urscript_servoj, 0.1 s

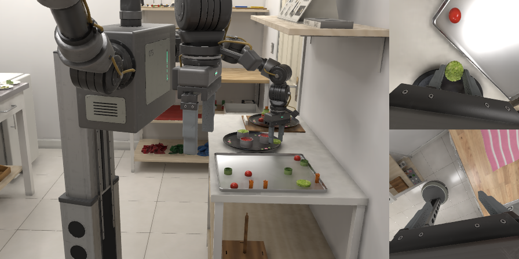R joints -9 131 13 110 -75 38 124, 387 -507 1302, 0 0 -100, 0 -100 0, 110. L joints 81 66 -104 80 -67 0 60, 464 571 944, 0 0 -100, -70 -72 0, 42. Torso joints 870. Base. Camera 541 -1146 1521, -24 92 -30, 97 25 2
servoj([-0.1567, 2.2846, 0.2305, 1.9279, -1.3034, 0.6599, 2.1634]) # right
rq_move(0) # right
servoj([1.4160, 1.1521, -1.8231, 1.3947, -1.1701, 0.0082, 1.0506]) # left
rq_move(158) # left
set_torso([0.870])
set_base([0.000, 0.000, 0.0000])

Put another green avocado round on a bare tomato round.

servoj([-0.1576, 2.2849, 0.2313, 1.9289, -1.3028, 0.6590, 2.1651]) # right
servoj([1.4148, 1.2206, -1.8342, 1.2893, -1.1638, 0.0587, 0.8858]) # left
rq_move(159) # left
set_base([0.000, 0.000, -0.0004])
